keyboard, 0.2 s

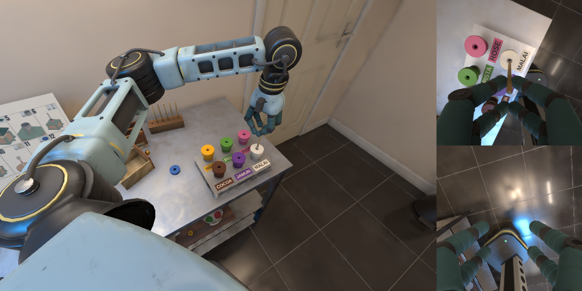R 613 445 4, 1 100 0, 25 0 -97, 48, tips 19 -32 131, 19 32 132, -19 32 131, -19 -32 131. L 124 364 372, 0 100 1, 76 1 -64, 2, tips 19 9 131, 19 -9 131, -19 -6 130, -19 7 130. Base. Head 36 50. Camera 1421, 0 77 64, 100 0 0

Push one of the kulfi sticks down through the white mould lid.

L> f25 x2
